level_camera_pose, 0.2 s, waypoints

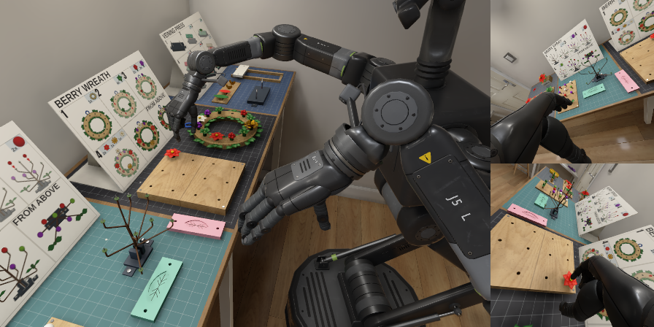R -178 540 860, 1 100 0, -62 0 -79, 30, tips 16 16 125, 15 78 126, 6 44 74, -10 40 66, -21 39 59. L 67 362 328, 0 100 0, 100 0 4, 96, tips 15 12 123, 21 -106 124, 4 -106 125, -13 -107 122, -28 -104 102. Base. Camera 633, 1 61 80, 100 -2 0
R456635465501600500438500421030t500500500i500500500m500500500r500500500l500500500 L517591332500600500600500504096t500500500i500500500m500500500r500500500l500500500 B500500500

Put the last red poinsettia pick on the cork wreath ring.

R447638460500600500441500419031
